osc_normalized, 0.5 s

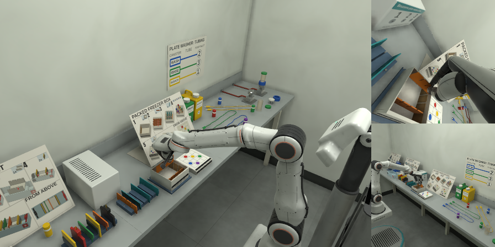R 674 -18 104, 9 -43 -90, 99 -4 12, 0, tips 21 57 176, 24 76 178, 9 64 89, -14 60 79, -31 59 72. Base. Camera -37 800 945, 51 -69 -50, -79 -62 4

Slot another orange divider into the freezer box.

[-0.002, -0.006, -0.055, 0.014, -0.014, -0.015, 1.00, 0.006, -0.004, 0.000, 0.000, 0.000, 0.000, 0.000, 0.000, 0.000, 0.001, 0.007, -0.004, 0.000, 0.000, 0.000, 0.000, 0.000, 0.000]
